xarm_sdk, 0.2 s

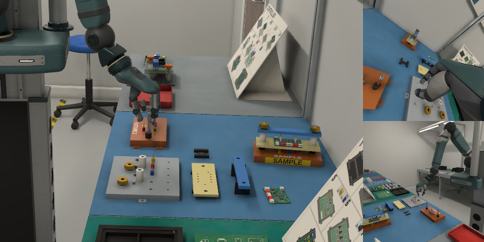R 265 417 116, 3 5 -100, 47 88 6, 8, tips 15 30 124, 15 63 126, 6 43 74. Base. Camera 1737 320 679, -93 12 -36, 11 99 4
arm.set_servo_cartesian([265.3, 416.8, 116.0, 176.6, -0.1, 151.8])
arm.set_gripper_position(70)
arm.move_thumb(15.0, 30.4, 123.9)
arm.move_index(15.4, 63.5, 125.8)
arm.move_middle(6.5, 43.2, 73.9)
base.move(0.0, 0.0, 0.0)

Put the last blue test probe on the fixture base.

arm.set_servo_cartesian([319.0, 420.2, 98.6, 176.4, 0.3, 146.8])
arm.set_gripper_position(68)
arm.move_thumb(14.9, 30.5, 123.9)
arm.move_index(15.3, 63.9, 125.9)
arm.move_middle(6.4, 43.2, 73.5)
